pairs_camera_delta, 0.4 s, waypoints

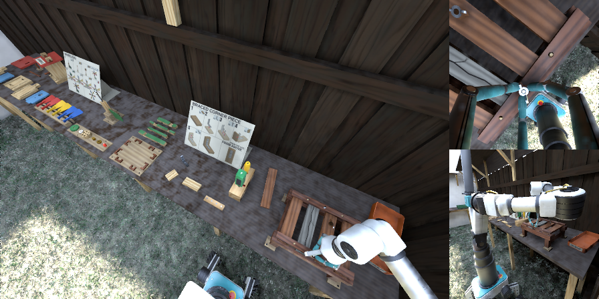R 361 420 724, 0 57 82, -39 76 -52, 15, tips 0 -14 199, 11 7 199, -14 4 199. Base. Camera 988, -1 -57 -82

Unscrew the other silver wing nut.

position x=+0 y=-3 z=-3 rotation rx=+0.0 ry=+0.1 rz=+0.1 grip=+20 thumb thumb_x=+0 thumb_y=-11 thumb_z=+0 index index_x=+10 index_y=+5 index_z=+0 middle middle_x=-10 middle_y=+9 middle_z=+0 | base forward=+0 left=+0 turn_left=+0.0
